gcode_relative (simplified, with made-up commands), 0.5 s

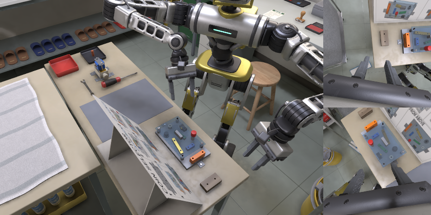R 360 -50 148, 34 31 -89, 67 -74 0, 70. L 524 264 143, 27 -27 -93, -70 -71 1, 40. Base. Camera 1008 202 803, -61 -33 -73, -47 88 0

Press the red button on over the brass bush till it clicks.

T1 G91 G1 X-11.2 Y-13.1 Z-1.9 A0.4 B-0.2 C1.9 S69.8
